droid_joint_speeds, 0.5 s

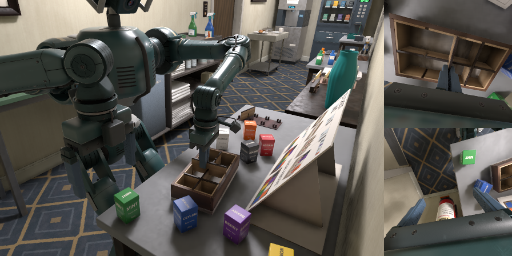R joints 125 76 -111 113 -78 99 -144, 381 -367 220, 1 0 -100, 0 100 0, 110. L joints 97 7 -107 93 -84 73 92, 406 -40 72, 0 0 -100, 13 -99 0, 3. Torso joints 355. Base. Camera 732 -622 516, -48 76 -44, 84 55 2

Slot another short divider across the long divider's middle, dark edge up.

[0.00, 0.00, 0.00, 0.00, 0.00, 0.00, 0.00, 0.00, -0.04, -0.01, -0.03, -0.02, -0.04, -0.04, 0.00, 1.00, 0.000, 0.000, 0.000, 0.000]
